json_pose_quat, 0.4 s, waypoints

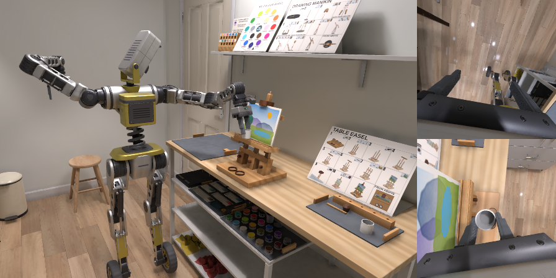R -526 -377 251, -34 -5 -94, -29 96 5, 39. L 381 315 329, 0 0 -100, 0 -100 0, 110. Base. Camera -1544 504 612, 80 -52 -29, -54 -84 3
{"right": {"position": [-0.526, -0.377, 0.251], "rotation": [0.173, 0.150, -0.974, 0.001], "gripper": 0.039}, "left": {"position": [0.381, 0.315, 0.329], "rotation": [0.000, -1.000, -0.001, -0.001], "gripper": 0.110}, "base": [0.000, 0.000, 0.000]}

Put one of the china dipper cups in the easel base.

{"right": {"position": [-0.476, -0.352, 0.120], "rotation": [0.175, 0.012, -0.984, 0.005], "gripper": 0.034}, "left": {"position": [0.382, 0.315, 0.329]}}
